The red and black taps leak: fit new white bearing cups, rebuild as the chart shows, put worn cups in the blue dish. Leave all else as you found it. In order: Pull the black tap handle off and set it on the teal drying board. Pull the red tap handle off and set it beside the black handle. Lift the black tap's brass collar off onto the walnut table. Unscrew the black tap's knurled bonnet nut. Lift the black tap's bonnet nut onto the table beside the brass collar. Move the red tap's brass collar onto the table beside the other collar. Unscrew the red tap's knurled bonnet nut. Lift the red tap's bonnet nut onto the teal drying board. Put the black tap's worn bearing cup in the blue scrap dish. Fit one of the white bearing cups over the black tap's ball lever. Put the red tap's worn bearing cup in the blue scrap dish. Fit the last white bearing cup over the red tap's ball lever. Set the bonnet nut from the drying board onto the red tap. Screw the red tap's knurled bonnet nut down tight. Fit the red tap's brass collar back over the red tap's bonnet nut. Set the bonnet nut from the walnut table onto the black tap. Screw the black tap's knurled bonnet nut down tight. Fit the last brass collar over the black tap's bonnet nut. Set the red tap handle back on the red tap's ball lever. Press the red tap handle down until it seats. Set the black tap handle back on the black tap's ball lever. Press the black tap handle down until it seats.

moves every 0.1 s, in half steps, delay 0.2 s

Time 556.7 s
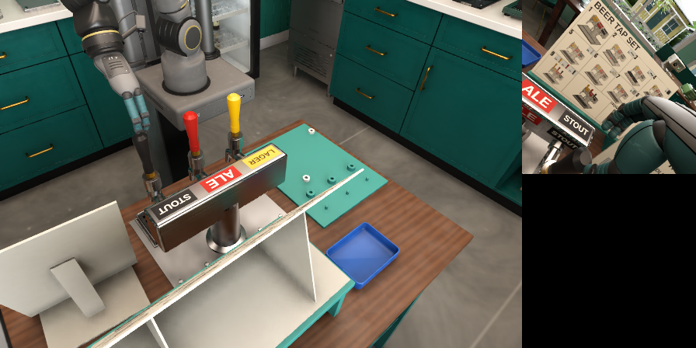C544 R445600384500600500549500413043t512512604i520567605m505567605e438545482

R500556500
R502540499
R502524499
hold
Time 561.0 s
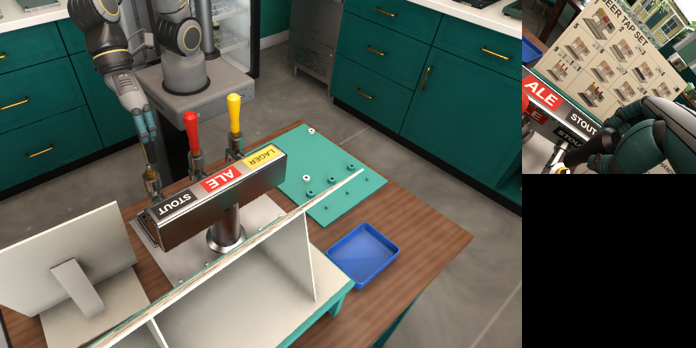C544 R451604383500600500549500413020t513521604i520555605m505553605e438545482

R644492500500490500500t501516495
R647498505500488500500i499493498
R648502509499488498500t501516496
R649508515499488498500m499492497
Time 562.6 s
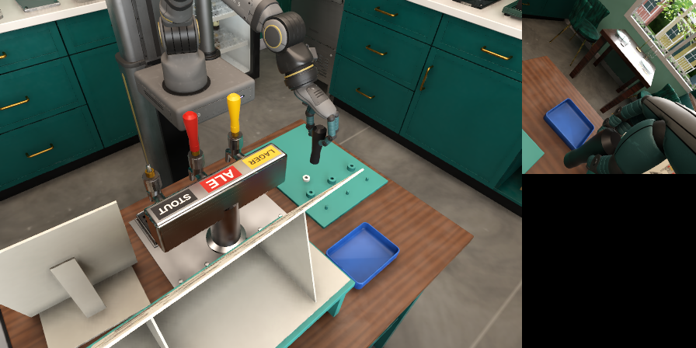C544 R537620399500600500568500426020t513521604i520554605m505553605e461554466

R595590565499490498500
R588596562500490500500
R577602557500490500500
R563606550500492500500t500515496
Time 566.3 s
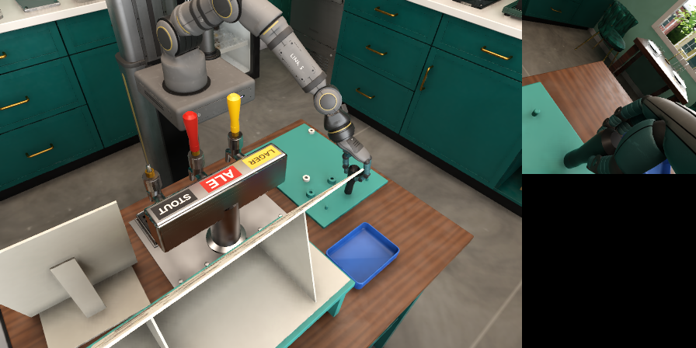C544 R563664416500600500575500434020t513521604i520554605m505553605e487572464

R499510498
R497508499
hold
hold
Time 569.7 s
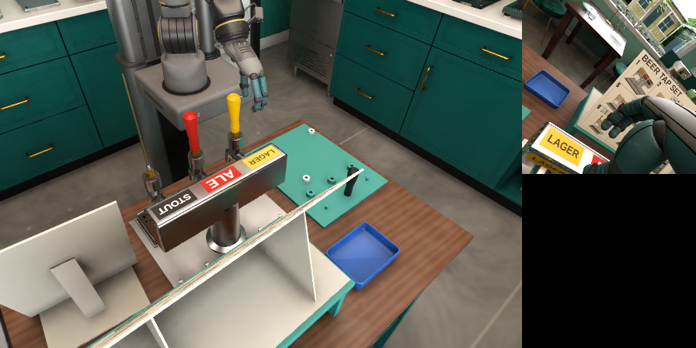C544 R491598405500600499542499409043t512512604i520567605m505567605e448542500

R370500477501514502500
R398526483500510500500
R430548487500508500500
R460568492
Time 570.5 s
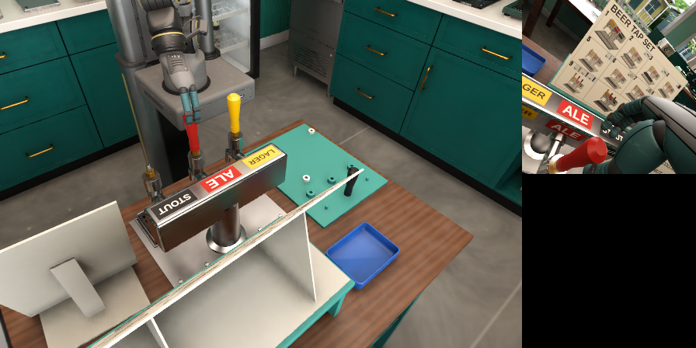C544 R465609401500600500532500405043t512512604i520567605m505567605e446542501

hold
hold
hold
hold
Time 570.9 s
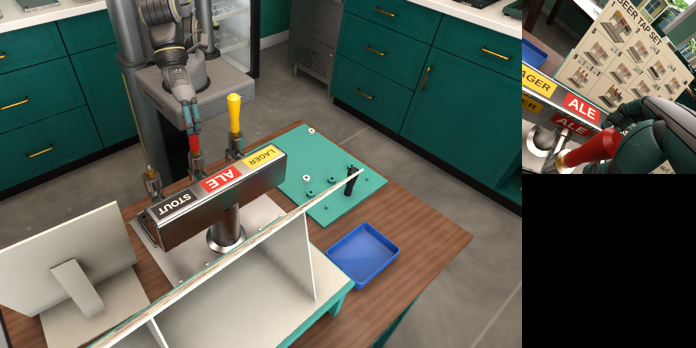C544 R465612401500600499531499405043t512512604i520567605m505567605e446542500

hold
hold
R501500497
hold
hold
R502500499
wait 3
R501500497t500504500i500497500m500497500
R500498496503498501500t500506500i500495500m500495500
hold
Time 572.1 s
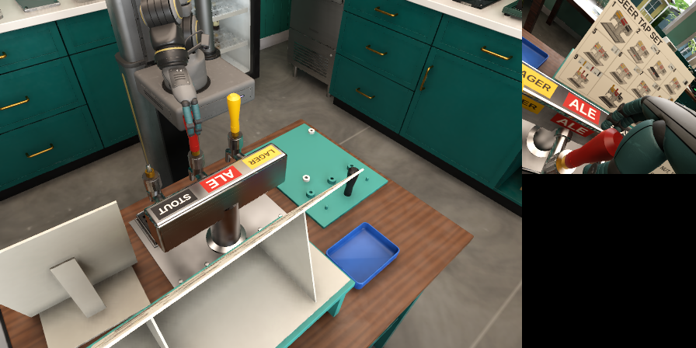C544 R466612401500600499532499405042t512512604i520567605m505567605e446542499

Rt500505500i500495500m500495500
R499498498500500500500t500504500i500495500m500495500
Rt500504500i500495500m500495500
R499500498t500504500i500495500m500495500
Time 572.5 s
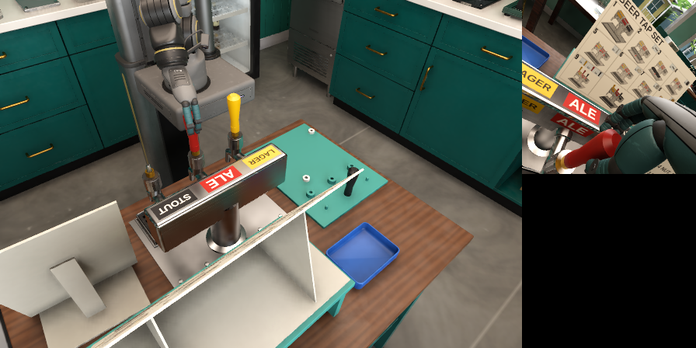C544 R466612401500600500532500405028t512519605i520560605m505560605e446542499

Rt500504500i500495500m500495500
Rt500505500i500495500m500495500
Rt500501500i499499500m500499500
Rt501513497i499495499m500496498
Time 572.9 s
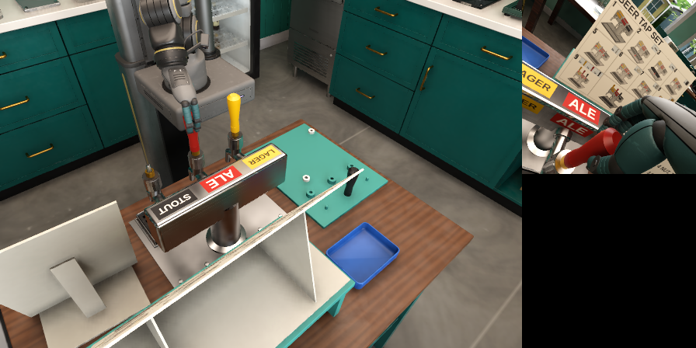C544 R466612401500600500532500405022t512520605i521556606m505555606e446542499

Rt503524491i498490496m500491495
R501498497t504531487i498485495m500486494
R501496497
R501492497t503529488i497483494m499485494
R500490500m499484493
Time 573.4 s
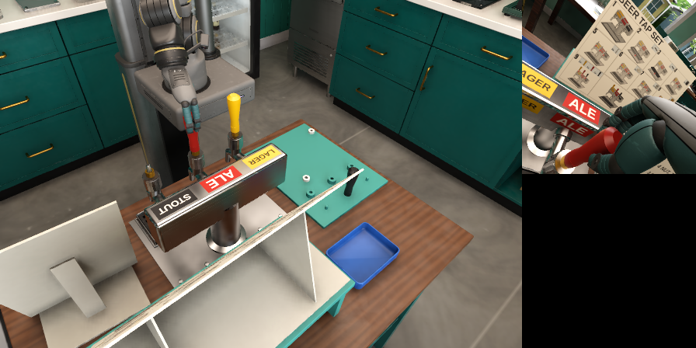C544 R466612401500600500532500405019t513524604i521556605m506556605e446542499

R500486500
R500482500
R500482500
R500486500
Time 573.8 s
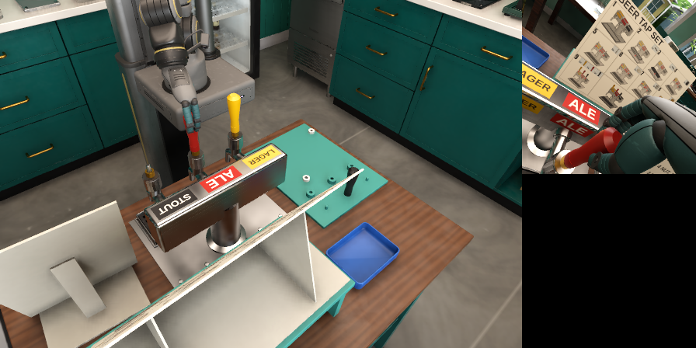C544 R466610401500600500532500405019t513523604i520555605m506555605e446542499

R499482498
R499480498
R499478498
R501480497
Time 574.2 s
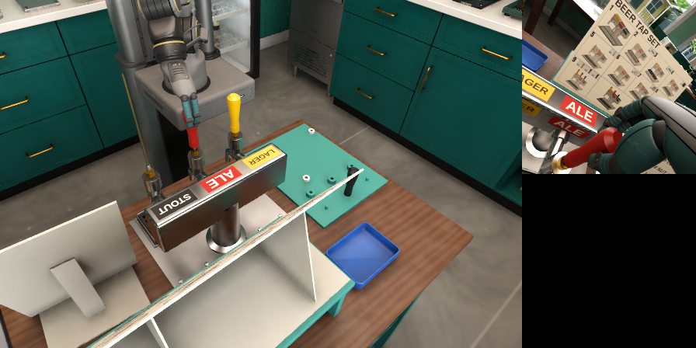C544 R466607401500600500532500405019t513523604i520555605m506555605e446542500

R502484499
hold
hold
hold
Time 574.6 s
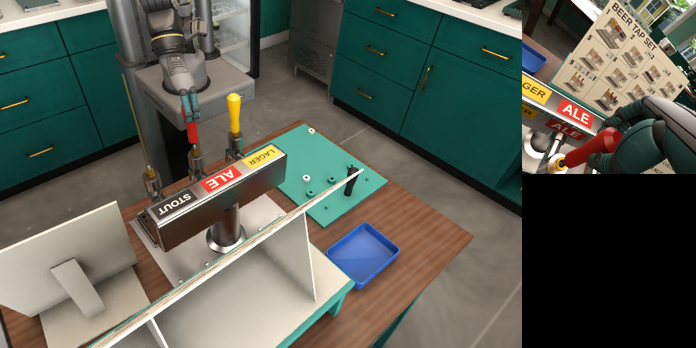C544 R466605401500600500532500405019t513523604i520555605m506555605e446542501

R499500498
hold
R501500497t502527489i498485495m498486494
R515498490t502524491i498487496m498488495
R533494480500498500500t502522492i498488496
R563492468500496500500t502520493i498489497m500489496
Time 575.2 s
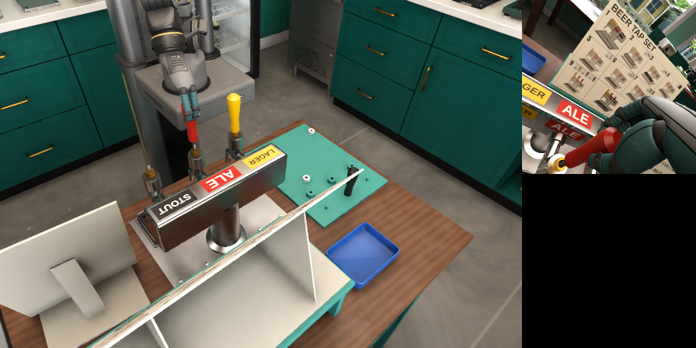C544 R466605401500600500532500405019t513523604i520555605m504555605e446542500

R589488458500494500500t502519494m501490496
R613492454500490500500t501518494i499490497
R629496456499488498500t501517495m500491497
R640506467499486498500
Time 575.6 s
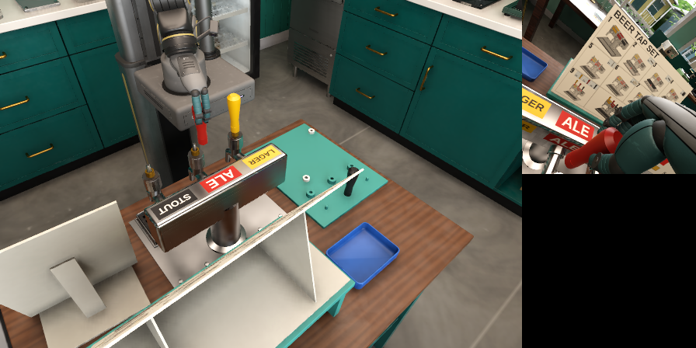C544 R475603396499600500534501406020t513523604i520555606m505555605e447542493

R645516480499486498500i498491498
R644528493499484498500
R642540505499484498500t502517495m500492497
R638550515499484498500
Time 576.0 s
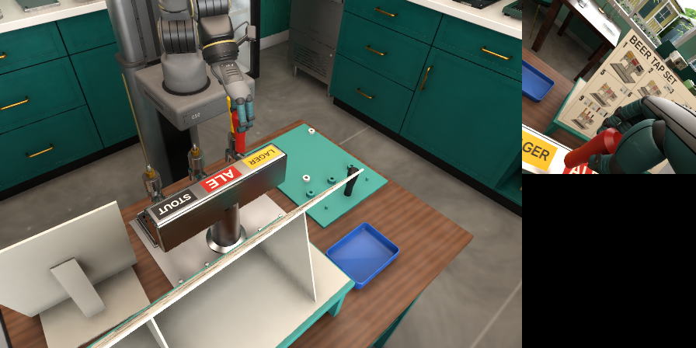C544 R497605391500600501541501409020t512522604i521555606m505555605e451545482

R632560522499486498500i499491497
R626572529497486499500
R619580532497486499500
R609590536500484500500
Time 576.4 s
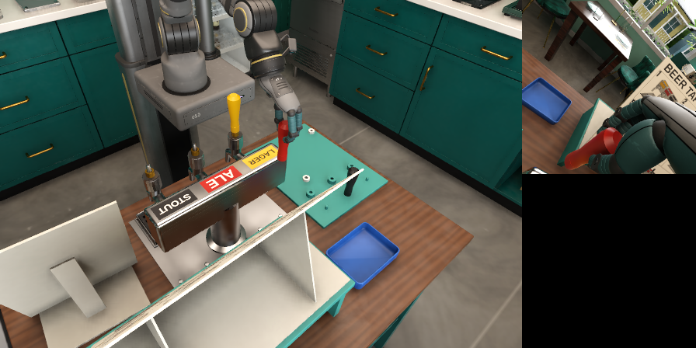C544 R519613393500600501548501412020t512522604i521555606m505555605e459549474

R601600537500484500500
R588610536500484500500
R576620534499484498500
R559624528499486498500
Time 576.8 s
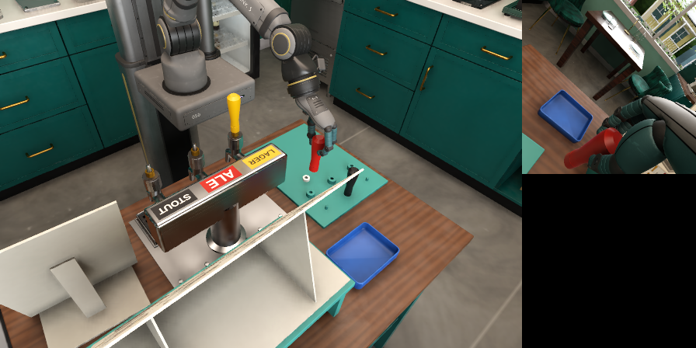C544 R536627398499600500555501417020t512522604i521555605m505555605e468554469

R543624521499490498500
R525614514499492498500
R514598507
R506576504
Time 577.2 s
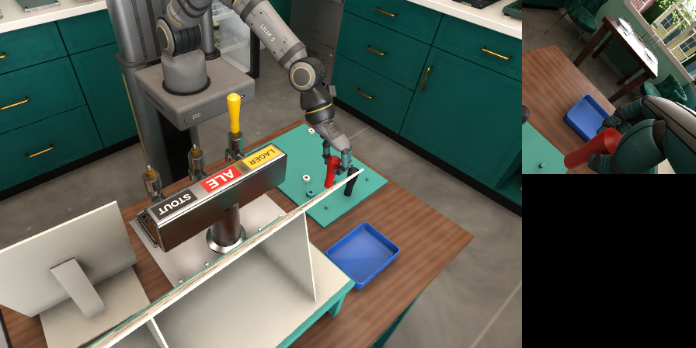C544 R546647402500600500561500421020t512522604i521555605m505555605e477562465

R501554502
R498532501
hold
hold
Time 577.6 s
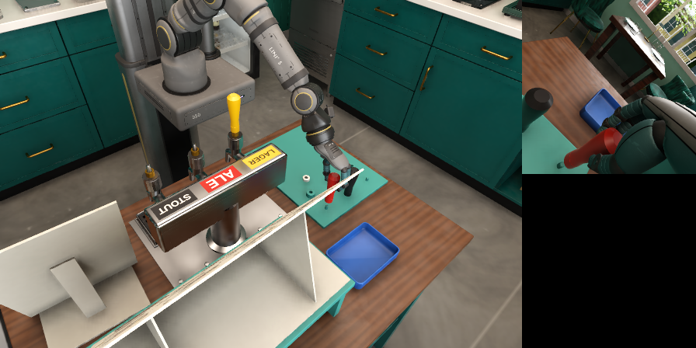C544 R547659403500600500562500422020t512522604i521555605m505555605e481566464

hold
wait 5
R498500501
R498504501498500501500
R499508503
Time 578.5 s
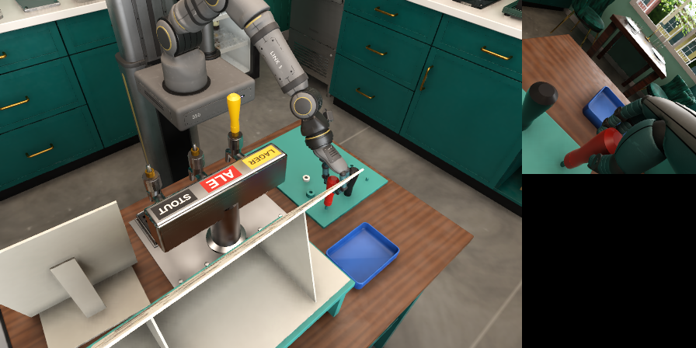C544 R547660403500600500562500422020t512522604i521555605m505555605e482566464

R499510503496500500500
R499512503
R499510503
R499510503
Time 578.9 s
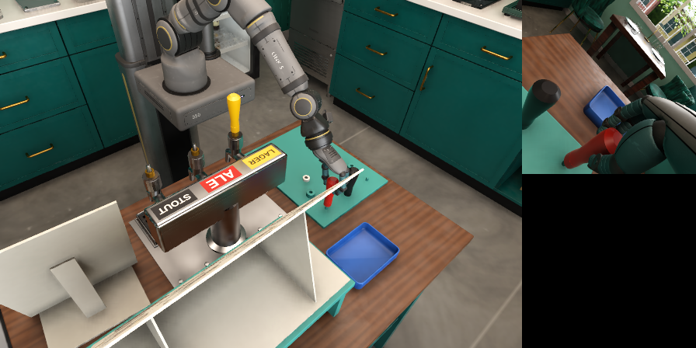C544 R547662403501600498563498422020t512522604i521555605m505555605e483567465

R498510501
R498510501
R500510500
R499508498
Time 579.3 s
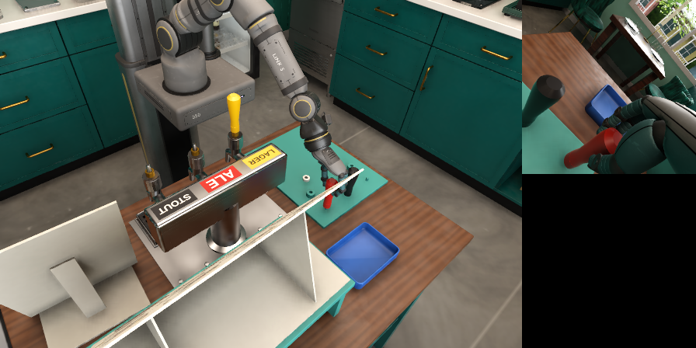C544 R547663404501600498562498422020t512522604i521555605m505555605e485567466

R499508498
R499508498
R499510498
R497508499
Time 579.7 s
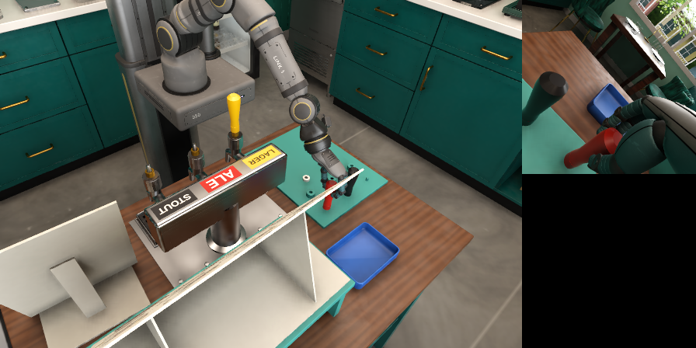C544 R547665404501600498562498422020t512522604i521555605m505555605e485568466

R497506499
hold
hold
R500502500500498500500t502512497i498493498m500494498
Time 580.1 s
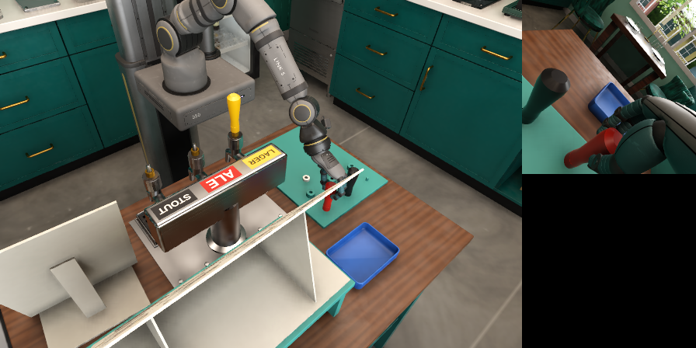C544 R547666403501600498562498422020t512522604i521555605m505555605e486569466

Rt501504499i499498499m500498499
Rt500499500i500501500m500501500
Rt500499500
Rt500498500i500502500m500502500
R499498498t500498500i500502500m500503500
R499482498t500495500i500507500m500506500
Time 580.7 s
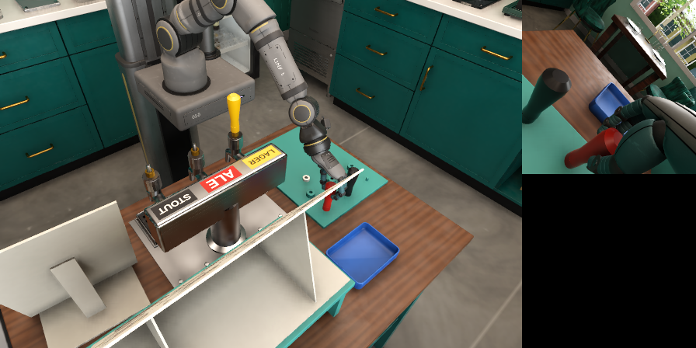C544 R547666404501600497563498422023t512520605i521556605m505557605e486569465

R499464498500502500500t500493500i500509500m500509500
R497442499m500507500
R495426498i499504500e462464502
R485408489500504500500m501501500e446458500
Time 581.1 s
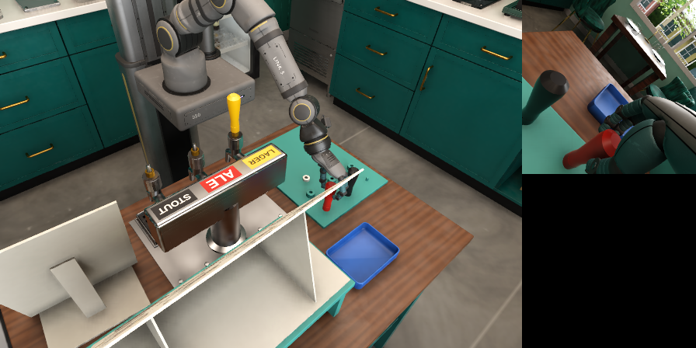C544 R547662403500600497563498422038t512514605i521565605m505565605e484567466

R466394475500506500500
R444388462500512500500t501500500
R423390454500514500500
R406398450503518501500
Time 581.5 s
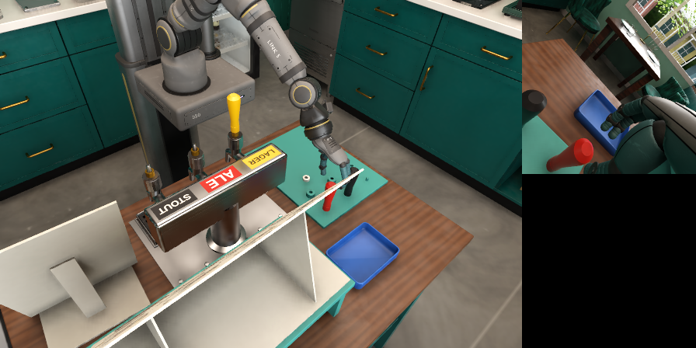C544 R543647400501600497560497420040t512513605i520566606m506566605e475560466

R395406450503518501500
R385414451503520501500
R378422454502520499500
R373428459500520500500
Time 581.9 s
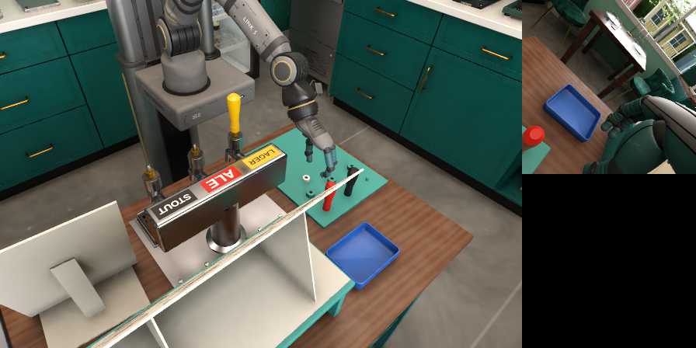C544 R529633394500600498553498415040t513513605i520566606m506566605e463553468

R370434462501520502500
R365440466501520502500
R362446469503520501500
R360452475502520499500
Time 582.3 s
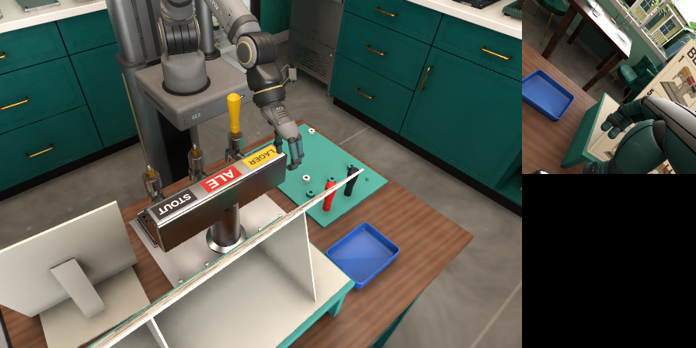C544 R510622387500600498544498410040t513513605i520566606m506566605e454549473

R357458478502520499500
R355466483503520501500
R352472487501520502500
R350482492501520502500
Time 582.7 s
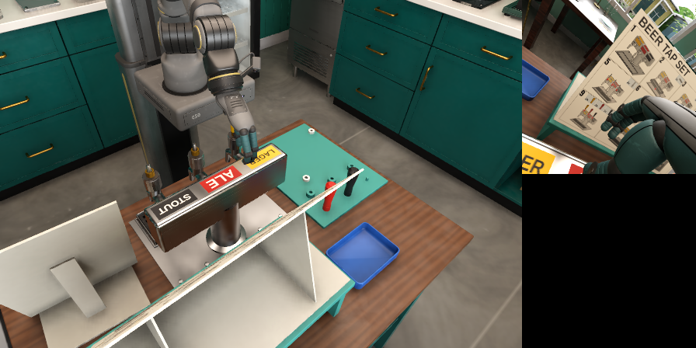C544 R485613383500600499532499405040t513513605i520566606m506566605e448546479

R351490495501520502500
R353506499502518499500
R361522504502516499500
R384544506502514499500
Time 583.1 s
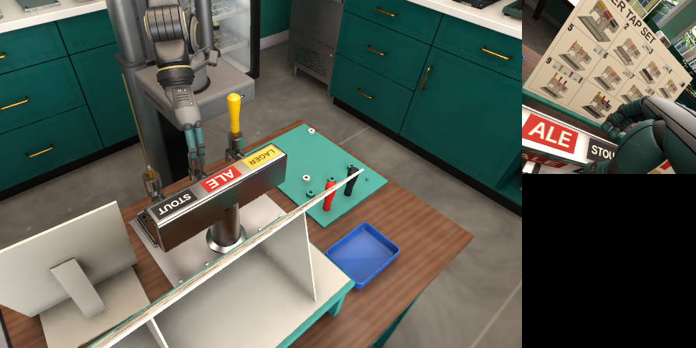C544 R461611383500600499522499402040t513513605i520566606m506566605e445544483

R412564507501510502500
R448578504
R473582502
R492570501500502500500
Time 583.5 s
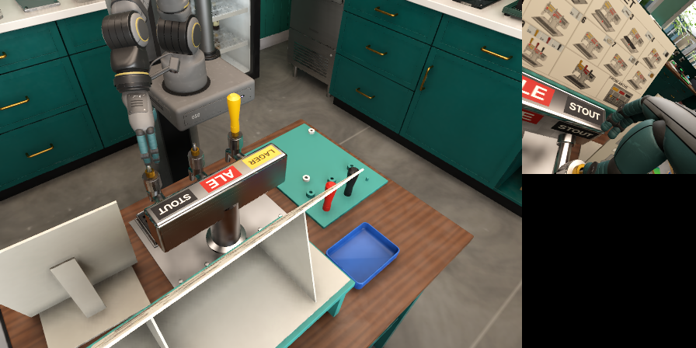C544 R445620384500600500516500401040t513513605i520566606m506566605e442545482

R498554501
R500532500
hold
hold
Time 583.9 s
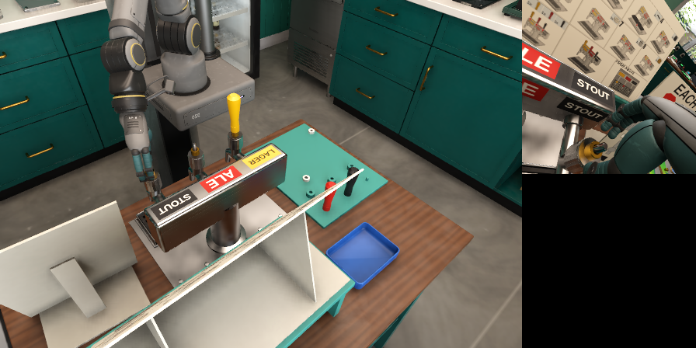C544 R444629384500600500515500401040t513513605i520566606m506566605e441546478

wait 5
R502500499
hold
hold
hold
R499498498t500503500i500497500m500497500
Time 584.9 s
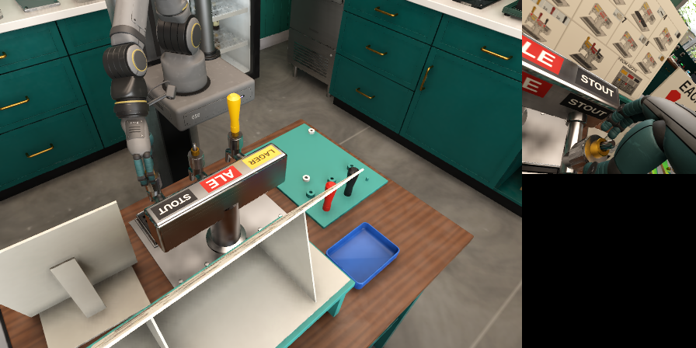C544 R444630384500600500515500401039t513513605i520565606m506565605e441546478

R498498496t500505500i500495500m500495500
Rt500505500i500495500m500495500
Rt500505500i500494500m500495500
Rt500504500i500494500m500495500
Rt500504500i500494500m500495500
Rt500504500i500494500m500495500
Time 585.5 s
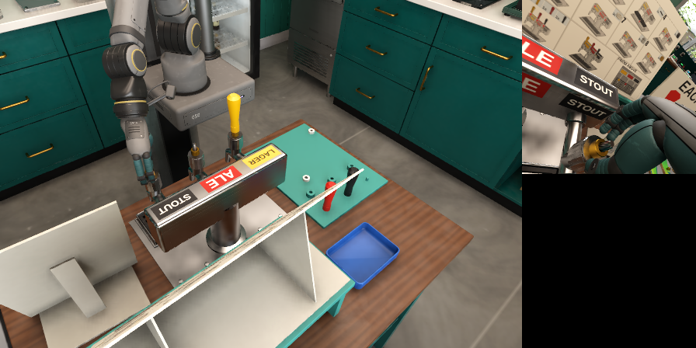C544 R444630384500600500515500401027t513519605i520559606m506559605e441546478

Rt500504500i500494500m500495500
Rt500505500i500494500m500495500
Rt500505500i500494500m500495500
Rt499500500i500494500m500494500
